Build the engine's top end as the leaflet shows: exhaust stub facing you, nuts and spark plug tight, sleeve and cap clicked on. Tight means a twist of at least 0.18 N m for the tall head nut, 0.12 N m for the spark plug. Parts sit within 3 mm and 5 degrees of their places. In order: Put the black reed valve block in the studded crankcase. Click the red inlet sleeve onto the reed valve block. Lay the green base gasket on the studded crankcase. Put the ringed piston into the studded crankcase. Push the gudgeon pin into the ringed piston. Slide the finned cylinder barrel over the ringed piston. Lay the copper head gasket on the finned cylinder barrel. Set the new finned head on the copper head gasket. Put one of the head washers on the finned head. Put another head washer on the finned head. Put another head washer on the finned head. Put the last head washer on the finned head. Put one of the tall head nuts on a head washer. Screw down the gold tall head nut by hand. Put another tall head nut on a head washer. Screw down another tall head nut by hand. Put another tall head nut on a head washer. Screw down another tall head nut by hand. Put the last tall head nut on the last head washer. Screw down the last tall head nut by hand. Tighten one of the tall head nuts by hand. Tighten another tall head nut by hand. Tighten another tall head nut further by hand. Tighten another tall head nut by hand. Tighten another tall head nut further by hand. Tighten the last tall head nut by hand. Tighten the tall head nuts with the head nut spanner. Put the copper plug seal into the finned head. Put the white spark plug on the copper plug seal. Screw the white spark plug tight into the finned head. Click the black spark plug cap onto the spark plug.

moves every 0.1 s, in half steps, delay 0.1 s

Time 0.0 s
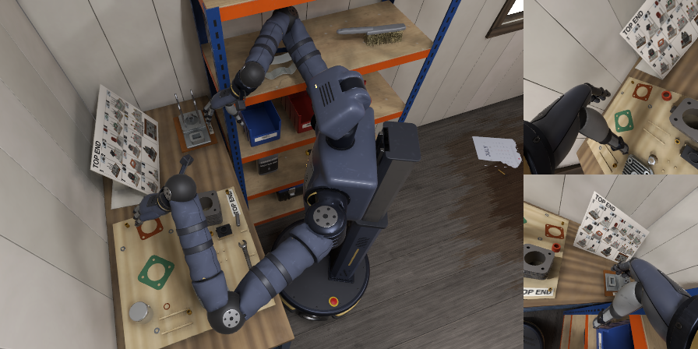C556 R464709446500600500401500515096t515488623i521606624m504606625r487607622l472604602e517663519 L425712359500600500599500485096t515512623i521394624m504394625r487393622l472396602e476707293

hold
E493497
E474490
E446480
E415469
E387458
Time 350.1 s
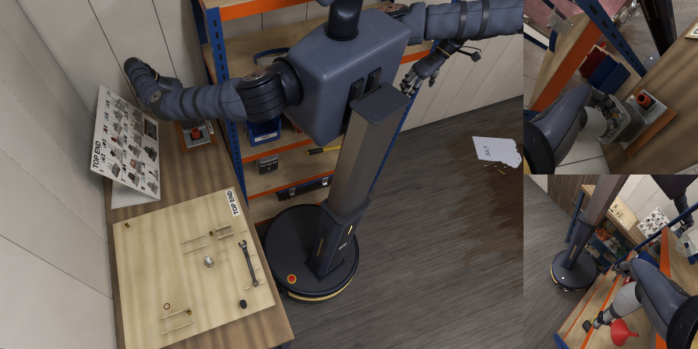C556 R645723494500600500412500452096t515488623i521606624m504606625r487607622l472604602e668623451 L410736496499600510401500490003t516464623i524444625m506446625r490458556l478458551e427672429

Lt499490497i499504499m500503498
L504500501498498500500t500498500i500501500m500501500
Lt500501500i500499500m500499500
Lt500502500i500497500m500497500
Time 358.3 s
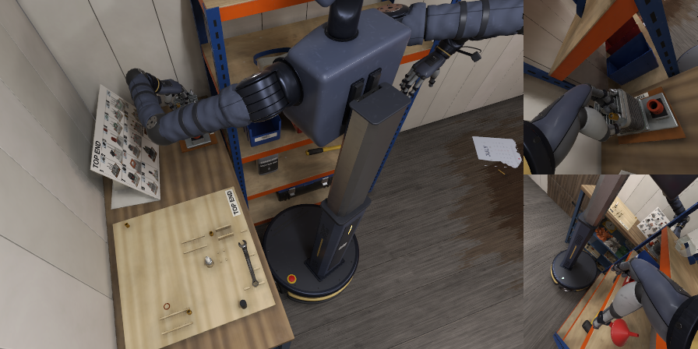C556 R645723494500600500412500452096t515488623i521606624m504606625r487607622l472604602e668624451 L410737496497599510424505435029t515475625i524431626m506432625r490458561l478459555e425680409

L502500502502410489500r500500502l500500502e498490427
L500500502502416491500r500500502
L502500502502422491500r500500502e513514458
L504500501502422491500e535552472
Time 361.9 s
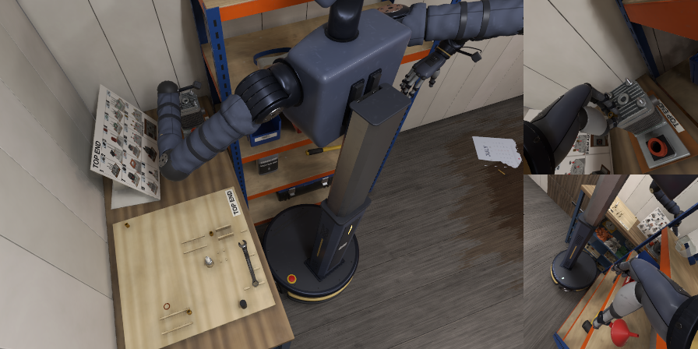C556 R645723493500600500412500452096t515488623i521606624m504606625r487607622l472604602e668624451 L411737496498599510527510404004t515463624i523445625m506442626r490460558l479460553e433691390

L498498502500526502500t501484494i499506498r499499499l500499499
L500498502
hold
Lt500484494r500498499l500499500
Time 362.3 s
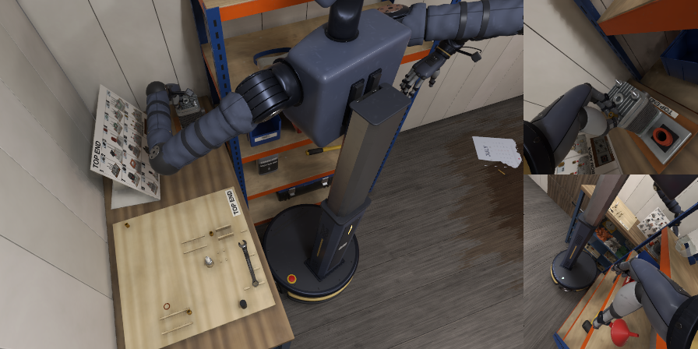C556 R645723494500600500412500452096t515488623i521606624m504606625r487607622l472604602e668624451 L410737496498599511501511401004t516463624i524445625m506443625r490458557l478459551e430685390

L500498502500520502500e494490510
L500500502497552507500
L500500502498570509500t500486495i499505498m500508496
L501498504499552504500t500484494i498506498
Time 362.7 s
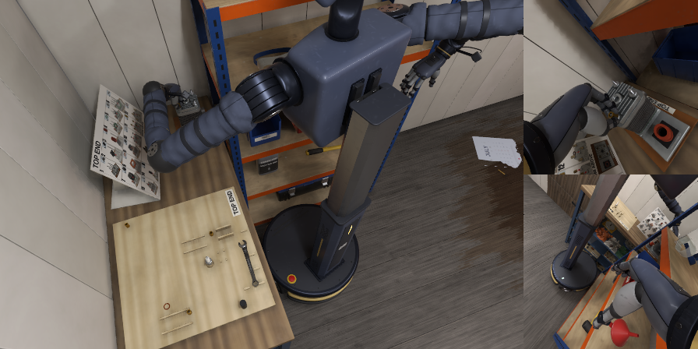C556 R645723493500600500412500452096t515488623i521606624m504606625r487607622l472604602e668623451 L410737496497599510483510402004t515463624i524445625m506443625r490457556l478458551e428684393

L501498504500522500500
hold
Lt499484494
L503498503500502502500
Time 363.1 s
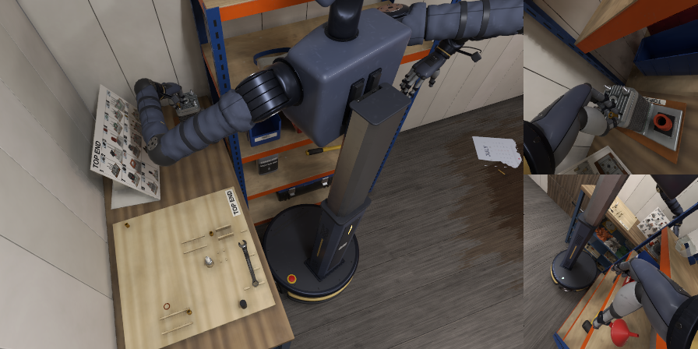C556 R645723494500600500412500452096t515488623i521606624m504606625r487607622l472604602e668623451 L410737496498599511460509409004t515463624i523445625m506443625r490457556l478458551e428684397

L503500503499536504500
L500500502498576509500
L501498504499568506500
L503498503498532502500
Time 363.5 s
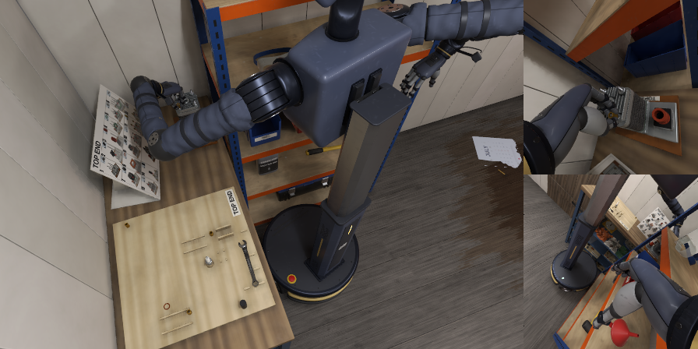C556 R645723493500600500412500452096t515488623i521606624m504606625r487607622l472604602e668623451 L410737496497599511437507423004t515463624i523445625m506442626r490457556l478458551e427683404

hold
L503498503500502500500
hold
hold
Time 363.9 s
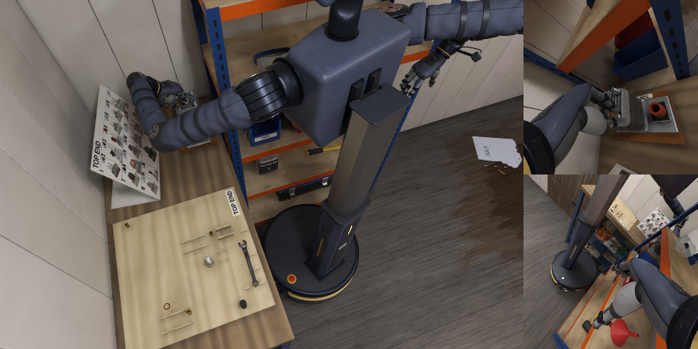C556 R645723494500600500412500452096t515488623i521606624m504606625r487607622l472604602e668623451 L410737496498599511427506432004t515463624i523445625m506443625r490457556l478458551e427683408

L503500503497546507500
L503498503498584511500
L503498503497562507500
L505498503498524502500
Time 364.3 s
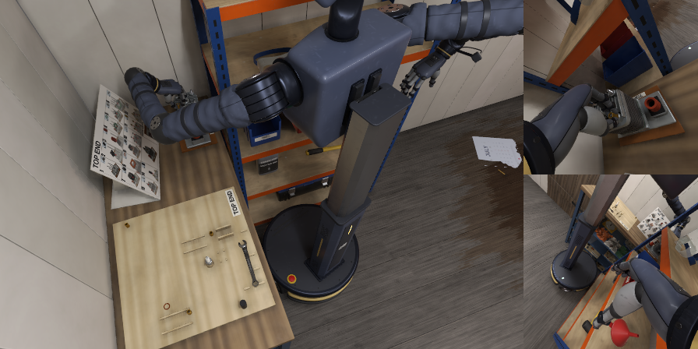C556 R645723493500600500412500452096t515488623i521606624m504606625r487607622l472604602e668623451 L410737496498599512409503458004t515463624i523445625m506443625r490457556l478458551e427680417

hold
hold
L503498503498498500500t498488496i499504498m500506497
L505500503498496500500t499496499i500501500m500502499
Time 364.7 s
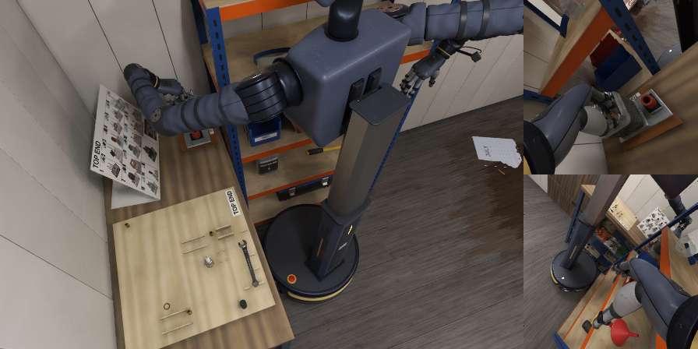C556 R645723493500600500412500452096t515488623i521606624m504606625r487607622l472604602e668623451 L410737496498599512405502468004t515463624i523445625m506443625r490457556l478458551e427679421

Lt500501500i500499500m500499500
L502500502500492500500t500502500i500498500m500498500
L502500502501456496500t500502499i500497500m500496500
L500502500502416489500t500502499i500496500m500495500e495522407
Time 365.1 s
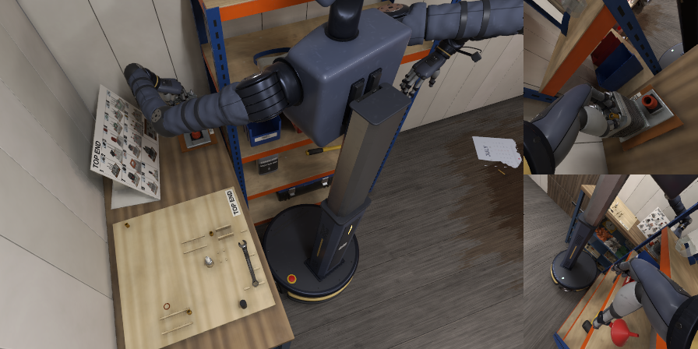C556 R645723494500600500412500452096t515488623i521606624m504606625r487607622l472604602e668623451 L410737496497599511406502465008t516466625i524444625m506442625r490457556l478458551e427680420

L499502496501396487500t499509499i500488500m500491500r500502503l501502502
L501500496503394487500t499510500i500490500r500501503l500501503
L503500497504400489500t500505500m500495500r500502506l501502506e514518415
L504500501504404489500r500501504e533540439
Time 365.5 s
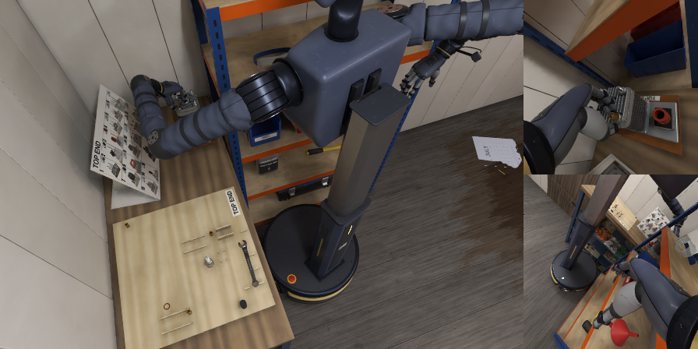C556 R645723494500600500412500452096t515488623i521606624m504606625r487607622l472604602e668624451 L410737496498599510444507418023t515473624i524435625m506434625r490458558l478459552e427684400

L503500503504408489500l500500503e555568463
L500500502504408489500r500500502l500500502e564578485
L500502498502404489500r500500502l500500502
L498500498502398489500r500500502
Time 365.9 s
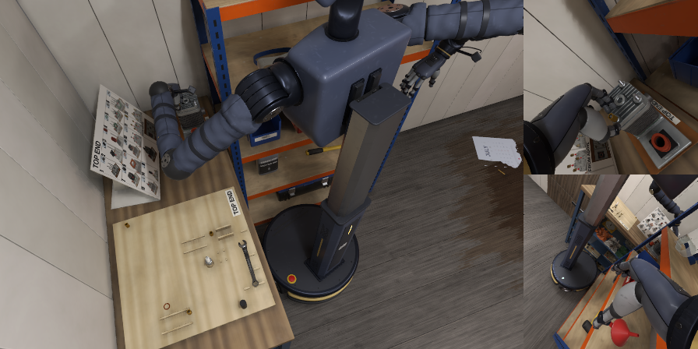C556 R645723494500600500412500452096t515488623i521606624m504606625r487607622l472604602e668624451 L411737496499599511520511403029t515475624i524431625m506431625r490459563l478460558e437696391

L498500500502394489500r500500502
L500502500500392490500
L500502500499390488500
L500500500499392488500
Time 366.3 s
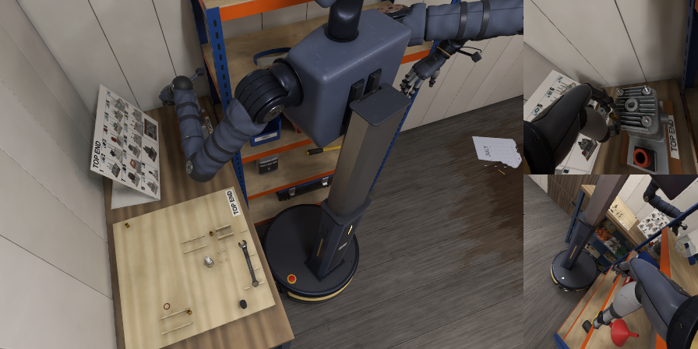C556 R645723493500600500412500452096t515488623i521606624m504606625r487607622l472604602e668623451 L410737496499599513583508445029t515475624i524431625m506431625r490459565l478461559e452709400

L502500500498412492500
L502500500497454497500
hold
hold
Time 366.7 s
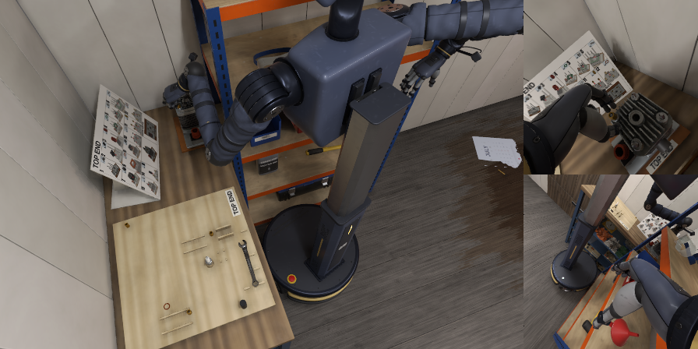C556 R646723494500600500412500452096t515488623i521606624m504606625r487607622l472604602e668623451 L411737496498599513600502502029t515475624i524431625m506431625r490459566l478461559e462714417

hold
hold
Lt500498501i500503500m500503500
Lt500496501i500505500m500505500
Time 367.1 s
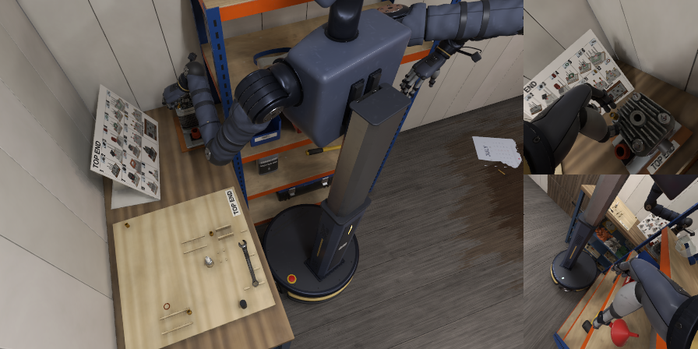C556 R645723494500600500412500452096t515488623i521606624m504606625r487607622l472604602e668624451 L410737496498599512600502503029t515475624i524431625m506431625r490459566l478461559e462714417

L500500500500502500500i500505500m500505500
L500500500500508500500t500494500i500505500m500505500
L500500498499532504500t500494500i500505500m500505500
L500500500500558508500t499494500i500505500m500505500
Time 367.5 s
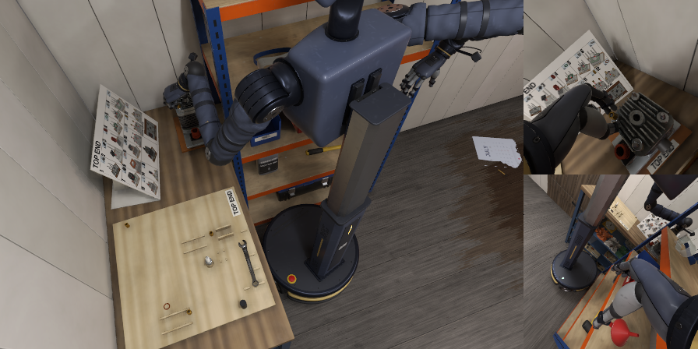C556 R645723494500600500412500452096t515488623i521606624m504606625r487607622l472604602e668624451 L411737496498599512600502500019t516471625i524437625m506437625r490459566l478461559e461714417

L500502498500572508500t499495500i500505500m500505500
L500500498500574508500t500494500i500505500m500503500
L500500500500574508500t500499500i500505500m500499500
L500500500500570508500t500495498i499502499m500503499e450462442
